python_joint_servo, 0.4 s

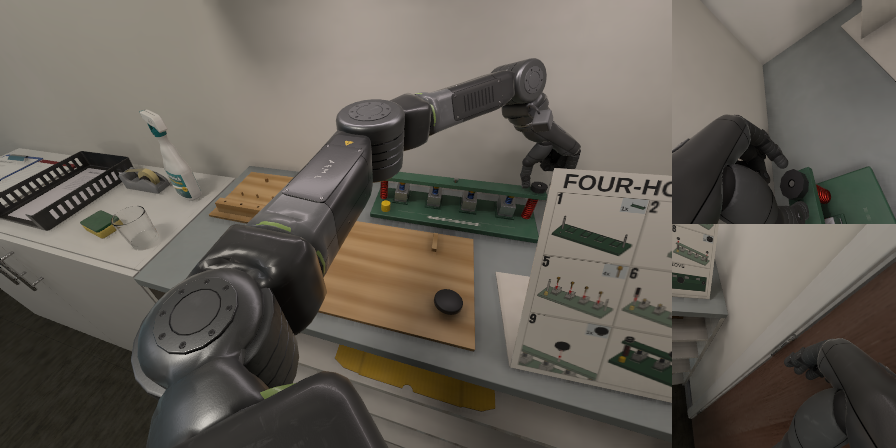R joints 117 82 -61 120 -85 103 -142, 349 -363 311, 0 0 -100, 100 0 0, 96, tips 15 -12 123, 21 106 124, 4 106 125, -13 107 122, -28 104 102. L joints 99 40 -91 43 113 -63 -37, 677 351 110, 0 0 -100, -81 58 0, 24, tips 16 -19 124, 15 -73 125, 6 -43 70, -10 -42 60, -22 -40 55. Torso joints 243. Base. Head 62 39. Camera 75 75 489, 31 69 -66, 88 -47 -8
right.servo_j([2.046, 1.423, -1.073, 2.089, -1.480, 1.801, -2.473])
right.gripper.move(0.096)
right.move_thumb(0.015, -0.012, 0.123)
right.move_index(0.021, 0.106, 0.124)
right.move_middle(0.004, 0.106, 0.125)
right.move_ring(-0.013, 0.107, 0.122)
right.move_little(-0.028, 0.104, 0.102)
left.servo_j([1.729, 0.704, -1.594, 0.754, 1.970, -1.091, -0.651])
left.gripper.move(0.024)
left.move_thumb(0.016, -0.019, 0.124)
left.move_index(0.015, -0.073, 0.125)
left.move_middle(0.006, -0.043, 0.070)
left.move_ring(-0.010, -0.042, 0.060)
left.move_little(-0.022, -0.040, 0.055)
torso.move(0.243)
base.move(0.000, 0.000, 0.000)
head.move(1.085, 0.684)

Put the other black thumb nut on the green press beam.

right.servo_j([2.044, 1.426, -1.074, 2.093, -1.480, 1.798, -2.472])
left.servo_j([1.808, 0.898, -1.646, 1.059, 1.956, -1.091, -0.552])
left.gripper.move(0.027)
left.move_thumb(0.016, -0.018, 0.124)
left.move_index(0.015, -0.076, 0.125)
left.move_middle(0.006, -0.043, 0.074)
left.move_ring(-0.010, -0.041, 0.065)
left.move_little(-0.021, -0.039, 0.058)
torso.move(0.244)
head.move(1.082, 0.683)
